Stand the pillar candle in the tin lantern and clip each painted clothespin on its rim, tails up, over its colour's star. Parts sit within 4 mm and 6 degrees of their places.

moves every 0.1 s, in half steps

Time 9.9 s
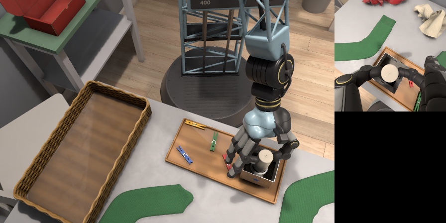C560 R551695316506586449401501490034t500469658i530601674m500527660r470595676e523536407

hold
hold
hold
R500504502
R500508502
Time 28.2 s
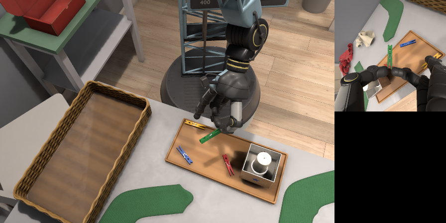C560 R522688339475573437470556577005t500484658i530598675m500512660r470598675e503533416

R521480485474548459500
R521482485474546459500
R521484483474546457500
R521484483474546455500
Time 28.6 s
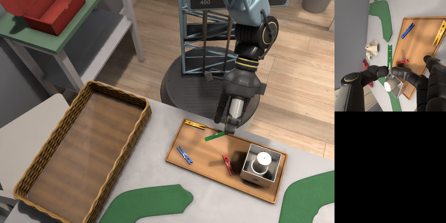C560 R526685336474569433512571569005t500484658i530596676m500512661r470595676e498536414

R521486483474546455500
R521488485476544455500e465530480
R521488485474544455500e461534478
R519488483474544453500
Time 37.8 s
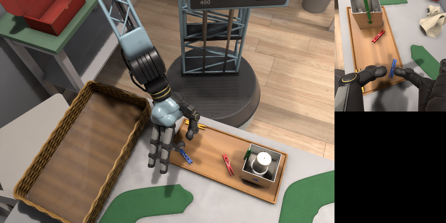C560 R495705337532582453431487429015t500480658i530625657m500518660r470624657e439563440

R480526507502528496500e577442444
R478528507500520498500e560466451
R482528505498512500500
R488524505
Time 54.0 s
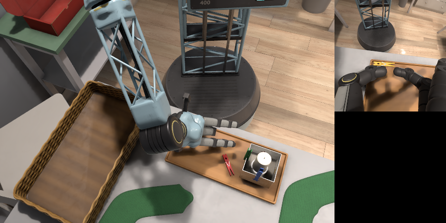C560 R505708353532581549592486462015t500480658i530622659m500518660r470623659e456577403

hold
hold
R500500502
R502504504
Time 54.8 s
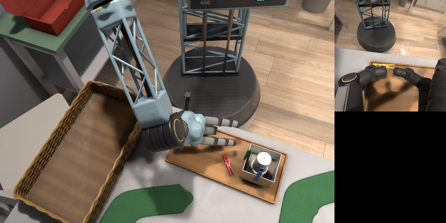C560 R506710354532581549592487462015t500480658i530622659m500518660r470623659e456577403

R504506506500498498500e492508502
R504508506e492508502
R504508508500500500500e496502502
R504506510
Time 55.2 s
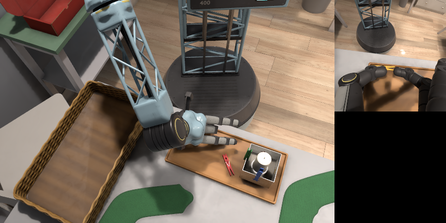C560 R506711356532581549592486463015t500480658i530622659m500518660r470623659e455578403

R504506508
R504508506
R504508506
R504508508
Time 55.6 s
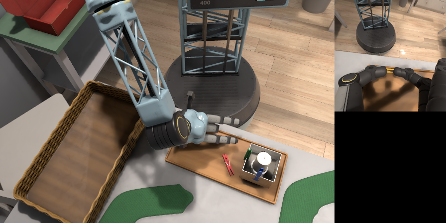C560 R507713357532581549592486463015t500480658i530622659m500518660r470623659e455578403

R504506508
R504508506
R502510504
R500510502
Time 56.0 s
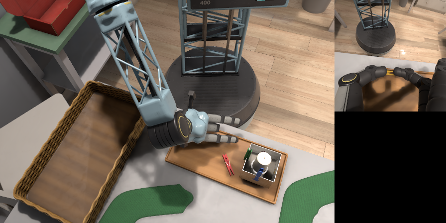C560 R508715359532581549592486463015t500480658i530622659m500518660r470623659e454579403

R500510500
R500510500
R500510500
R500508500
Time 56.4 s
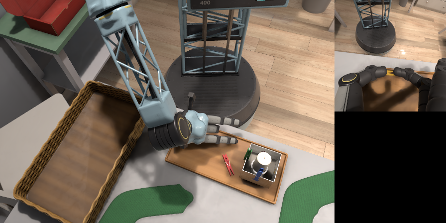C560 R508717359532581549592486463014t500480657i530622659m500518660r470623659e454580402

R500498500
hold
Rt500499501
hold
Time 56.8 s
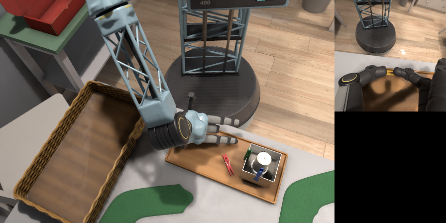C560 R508716359532581549592486463014t500480658i530622659m500518660r470623659e454580402

hold
hold
R502504500498500500500
R504506500
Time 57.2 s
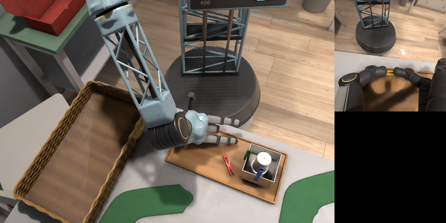C560 R508717359532581549592486463014t500480657i530622659m500518660r470623659e454580402

R504504494500504500500
R503504488500508500500
R501504482500510500500
R501504480500512500500
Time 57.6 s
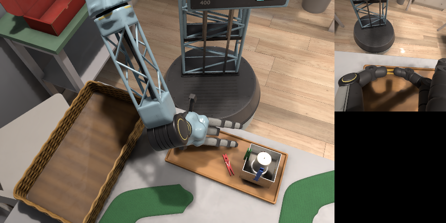C560 R509717356534581547590486458014t500480657i530622659m500518660r470623659e454581402

R501502478500514500500
R501502478500514498500
R501502480500512498500
R501502484498510500500
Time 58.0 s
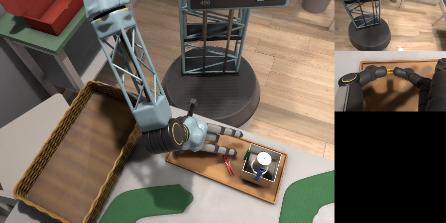C560 R509717352538581544586486451014t500480657i530622659m500518660r470623659e454582401

R502502490t500499502
hold
hold
hold
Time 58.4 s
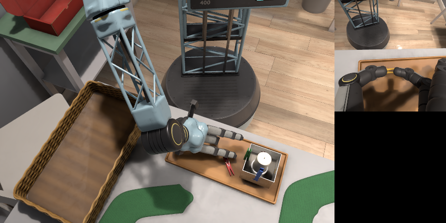C560 R509717351539582542584486448015t500480658i530622659m500518660r470623659e454582402

R500498498498494500500t500498501
R500492498494484500500
R504488498488468503500
R504488498482454505500t500500499
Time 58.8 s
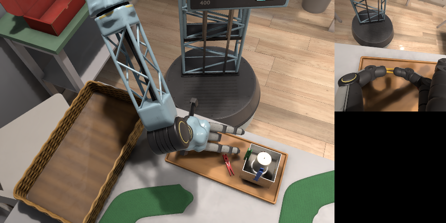C560 R509715350533584543590485460016t500479659i530622659m500518660r470623659e456580401

R508490496482444505500t500501499
R506494496484442507500e535482482
R506496496488442507500
R506498496490440506500
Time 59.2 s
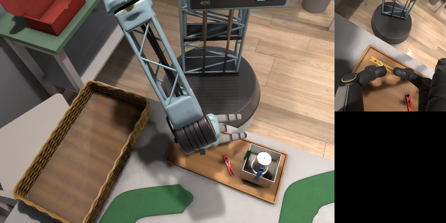C560 R510714349508590543599486509015t500479658i530622659m500518660r470623659e463575398

R508498496492440506500
R506498496496440508500
R506500496500440508500e541496474
R506502496502440508500
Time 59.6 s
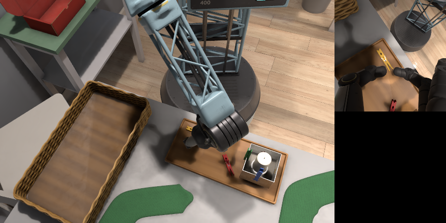C560 R511714348485591539584491553015t500479658i530622659m500518660r470623659e472573393

R506502498506442510500
R506502498508444510500
R506502496508452510500e533506476
R502502498506464508500
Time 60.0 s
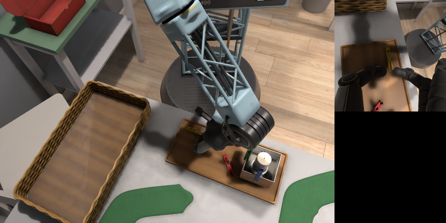C560 R511714347464587535558492581015t500479658i530622659m500518660r470623659e480574387

R502502500506476506500
R502500500504486504500
R500500498502494502500
R500500500500498500500
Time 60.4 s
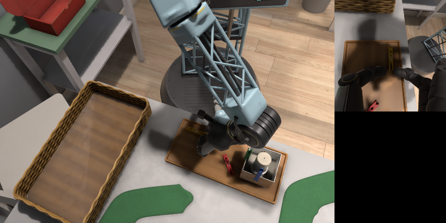C560 R511714347459585533550491586015t500479658i530622659m500518660r470623659e483574385

hold
hold
hold
R500502504500496500500
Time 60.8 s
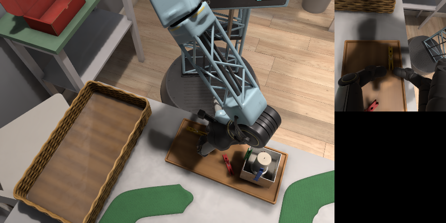C560 R511714347459585533550491586015t500479658i530622659m500518660r470623659e483574385

R502506508500492500500
R504506508498490500500
R504506508498490500500
R502508506
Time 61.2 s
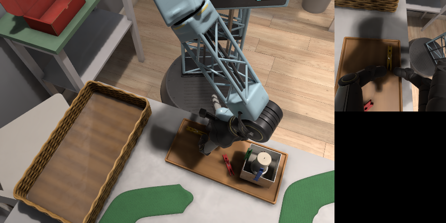C560 R512716349457585529544492589015t500479658i530622659m500518660r470623659e484573385

R500512502500498500500
R498512500
R500510500
R500510500
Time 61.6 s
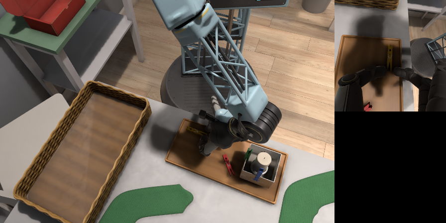C560 R512718349457585529543492590015t500479658i530622659m500518660r470623659e485575384

R500510500
R500508500
R500500500
hold
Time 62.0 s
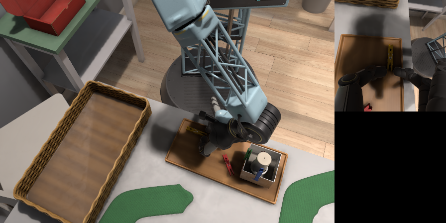C560 R512719349457585529544492590015t500480657i530622659m500518660r470623659e485575384

hold
hold
hold
Rt500500501
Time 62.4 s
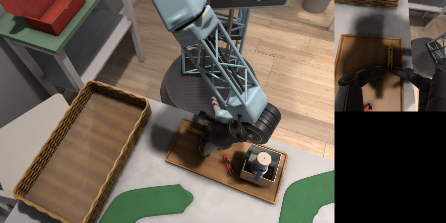C560 R512719349457585529543492590015t500480658i530622659m500518660r470623659e485575384

hold
Rt500502500i500502498m500498500r500502498
Rt500505500m500495500
hold
Rt500504500i500503497m500495500
Rt500499500m500499500
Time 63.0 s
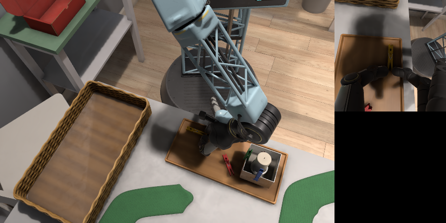C560 R512719349457585529543492590007t500484658i530621660m500514660r470622660e485575384

Rt500500499i500502498m500497498r500501499
Rt500501498i500499501m500496497r500498502
R500500500i500496503r500495504
R500498500t500503499i500496503m500496499r500495504
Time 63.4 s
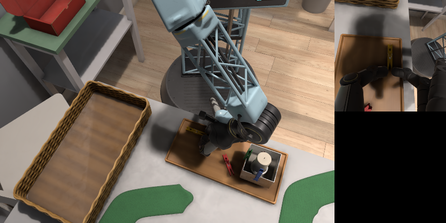C560 R512719349457585529543492590006t500483657i530618663m500513659r470617664e485575384

R500494500i500496503r500496503
R500490500t500502500i500494505m500498500r500498501
R500486500i500495504r500501499
R500480500i500498502
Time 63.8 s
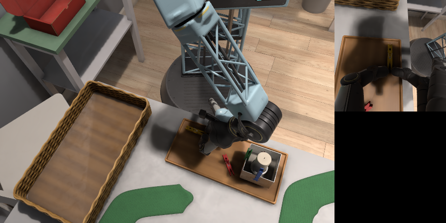C560 R512717349457585529544492590006t500484658i530613667m500513660r470610669e485574385

R500476500i500502498m500497499r500506496
R500476502i500503497
hold
R500496500
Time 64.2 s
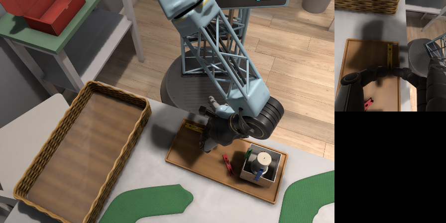C560 R512713349457585529543492590006t500484658i530610669m500512660r470615665e485571387

hold
hold
R504486498496502502500
R508470496490506502500
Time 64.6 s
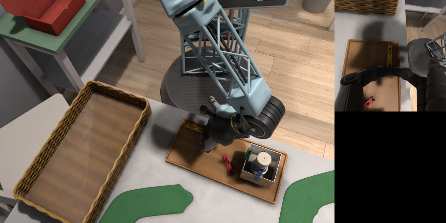C560 R513711348456586528545494589006t500484658i530610669m500512660r470616665e486570387

R521452489478512505500e519454525
R531440482466518510500e532438533
R539436478458522510500t500503499
R541440476454524506500i500505497m500496498r500499501
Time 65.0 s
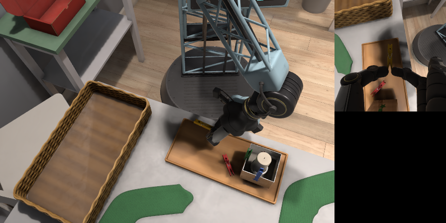C560 R520698344454588510557520580005t500484658i530610669m500512660r470616665e492557394

R541446474454526504500i500503498m500495497r500497502
R541450474454526502500t500504498i500501499m500494497r500496503
R543452474452524500500i500497502r500495503e544450536
R541454476452524496500r500498502
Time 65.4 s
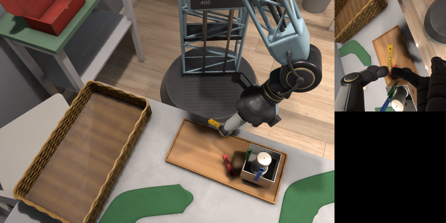C560 R529687337453587488570546555005t500484658i530611668m500512660r470608670e503544402

R541458476454524494500i500495503r500499501
R541462476454524492500
R541464476453522490500i500496503r500499500
R537466476455522488500i500495503r500499500e531476523
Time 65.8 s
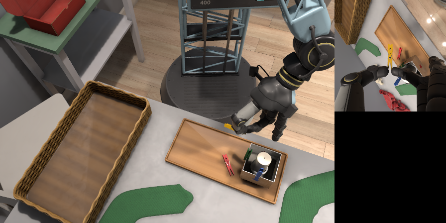C560 R537679332454583468579555528005t500484658i530607671m500512660r470608670e513536408

R537470476455522484500i500497502r500498501e525482517
R539474474455520482500i500501499r500495503e525486513
R539476476457518482500i500500499r500494503e522492507
R539478476457516480500e520496501
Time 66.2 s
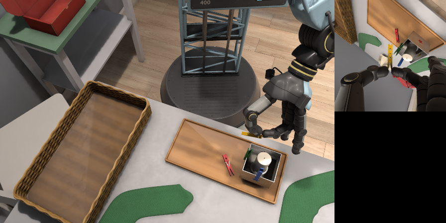C560 R545673326457575449588548497005t500484658i530604672m500512660r470603673e518533411

R537482476457516478500i500497502r500497502e516502493
R537488476457516476500i500494503r500496502
R539496476457514474500
R537504476459512472500i500498501r500499500
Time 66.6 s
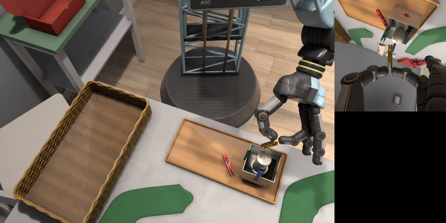C560 R554670320462562431593527473005t500484658i530598675m500512660r470598675e522535408

R535518476461510472500i500498501r500499500
R533532476463508474500i500498501r500498500e499560432
R525548483473504479500
R514554489483502487500r500498501
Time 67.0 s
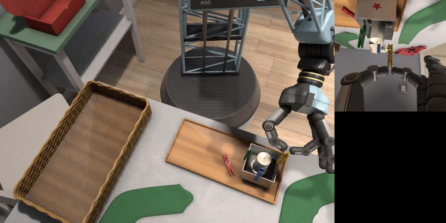C560 R562678315469549419593499463005t500484658i530596676m500512660r470595676e522546395

R506542496492502494500
R502526500496500498500
R500512502i500499500
Rt500502498i500501499m500497498r500502499
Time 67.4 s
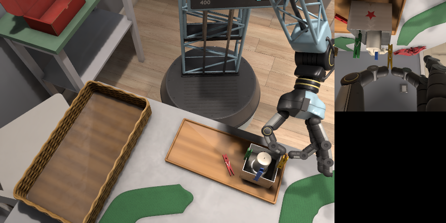C560 R562683315469547417593496463005t500484658i530595676m500512660r470595676e523553389

Rt500502499i500506496r500507496
Ri500510495r500510495
Ri500510494m500496498r500511494
R500502500t500505497i500506497m500493496r500506497
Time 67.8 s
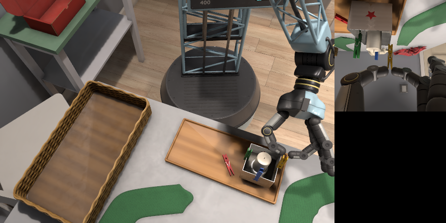C560 R562683315469547417593496463005t500484658i530605671m500512660r470605671e523553389

R500506500t500507496i500499501m500489494r500499501
R500508500i500494504r500493504
R500506502i500492504
Rt500507496i500494503r500495503
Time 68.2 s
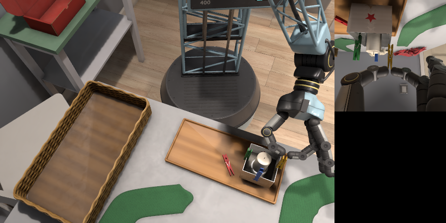C560 R562684315469547417593496463004t500484658i530601673m500511659r470601674e523554388

Ri500495502r500496502
Rt500508496i500496502m500490495r500496501
hold
Rr500498501
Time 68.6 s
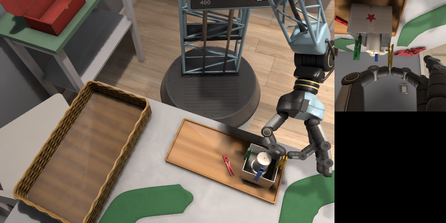C560 R562684315469547417593496463003t500485658i530595676m500511660r470596676e523554388

hold
R500502500502500502500
R500504500502500504500
R500506500
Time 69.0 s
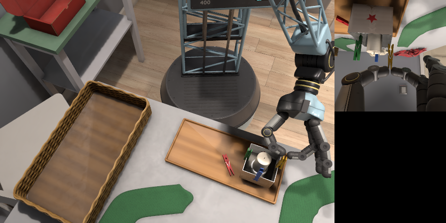C560 R562684315468547418593498463003t500485658i530595676m500511660r470595676e523554388

R500506502
R500508502
R500510500
R500510498
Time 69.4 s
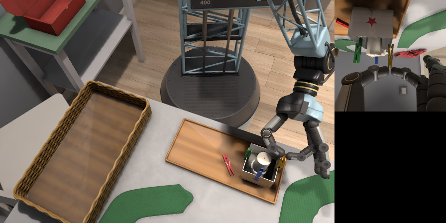C560 R562686315468547418593498463003t500485658i530595676m500511660r470595676e524556386

R500510500
R500512502
R500512500
R500508500
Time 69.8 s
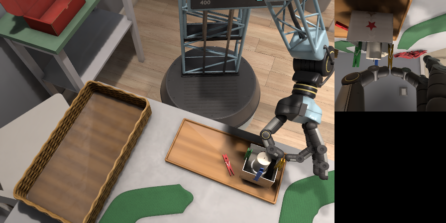C560 R562689315468547418593498463003t500485658i530595676m500511660r470595676e524558385

R500504500
R500504500
hold
hold
hold
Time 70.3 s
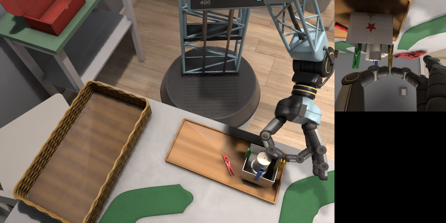C560 R562690315468547418593498463003t500485658i530595676m500511660r470595676e524559384

Rt500504498m500494497
Rt500501500m500499500
Rt500499500m500501500
hold
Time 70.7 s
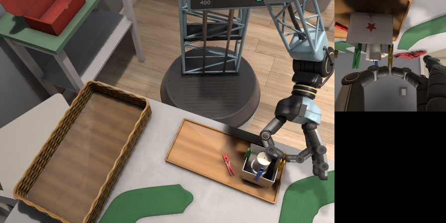C560 R562690315468547418593498463004t500485658i530595676m500512660r470595676e524559384

Rt500499499m500501499
Rt500497500i500507497m500503500r500507497
Rt500495500i500517491m500506500r500517491
Ri500517490r500517490
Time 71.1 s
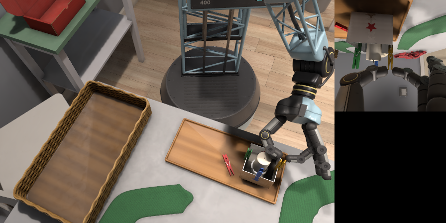C560 R562690315468547418593498463011t500482658i530606671m500516660r470606671e524559384

Ri500516490r500514490
Ri500513490r500511491
Ri500511491r500512491
Rr500509493
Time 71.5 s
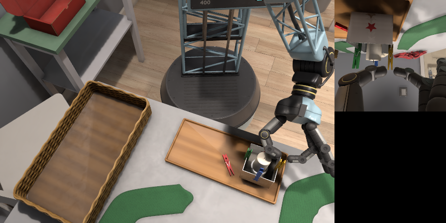C560 R562690315468547418593498463015t500480658i530620661m500518660r470619661e524559384

Ri500504496r500505496
Ri500502498
Rr500503497
R498494502
R496482502500504494500
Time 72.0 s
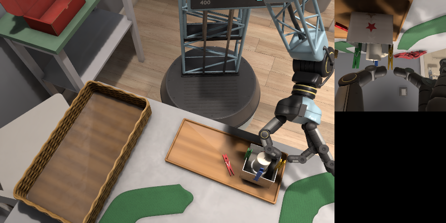C560 R562689315468547418593498463015t500480658i530624657m500518660r470622659e524558384

R490470504499510482500e469476524
R480462507498518462500e442466537
R468460510497526448500e426458548
R467462512497532442500e422460552
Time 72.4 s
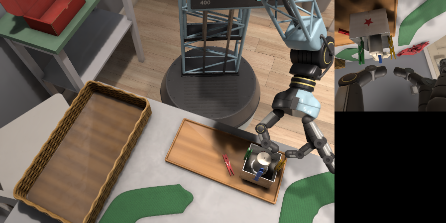C560 R559683316470552420586480454015t500480658i530624657m500518660r470622659e514551392

R467470512499536440500i500501500
R467476512499538440500
R465480512499540440500
R465486512501542442500
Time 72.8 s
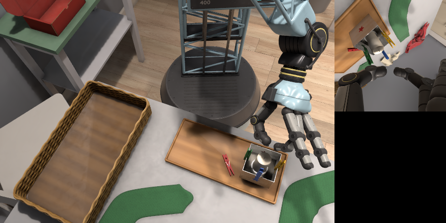C560 R552677319475564427553446435015t500480658i530625656m500518660r470622659e498545403

R465492512503544442500e426496542
R465496512505544444500e424504540
R465498512505546446500e428508536
R465504512505550446500
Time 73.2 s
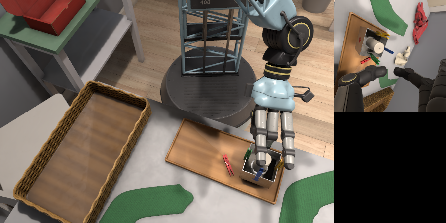C560 R543676323483576437494436424015t500480658i530625657m500518660r470622659e482545411

R465510512507552448500
R465518512510554449500
R465526512510556451500
R465538512512556455500e436544507
